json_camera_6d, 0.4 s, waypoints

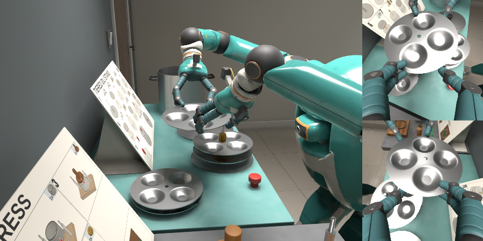R 41 -48 916, 3 93 -35, -99 -2 -16, 64, tips 0 -41 145, 12 40 146, -12 40 146. L 85 11 761, -29 49 82, 93 -3 35, 64, tips 0 41 146, 12 -39 147, -12 -40 147. Base. Camera 1356, -2 -93 -36
{"right": {"position": [0.041, -0.048, 0.916], "rotation": [0.156, -0.354, -0.922, -0.987, -0.024, -0.157], "gripper": 0.064, "thumb": [0.000, -0.041, 0.145], "index": [0.012, 0.040, 0.146], "middle": [-0.012, 0.040, 0.146]}, "left": {"position": [0.085, 0.011, 0.761], "rotation": [-0.198, -0.872, 0.448, 0.935, -0.031, 0.354], "gripper": 0.064, "thumb": [0.000, 0.041, 0.146], "index": [0.012, -0.039, 0.147], "middle": [-0.012, -0.040, 0.147]}, "base": [0.000, 0.000, 0.000]}

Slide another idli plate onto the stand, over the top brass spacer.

{"right": {"position": [0.097, -0.074, 0.980], "rotation": [0.192, -0.357, -0.914, -0.979, 0.001, -0.206], "gripper": 0.063, "thumb": [0.000, -0.041, 0.146], "index": [0.012, 0.040, 0.147], "middle": [-0.012, 0.038, 0.146]}, "left": {"position": [0.147, -0.017, 0.829], "rotation": [-0.219, -0.877, 0.427, 0.922, -0.043, 0.385], "gripper": 0.063, "thumb": [0.000, 0.041, 0.145], "index": [0.012, -0.040, 0.147], "middle": [-0.012, -0.039, 0.146]}, "base": [0.000, 0.000, 0.000]}
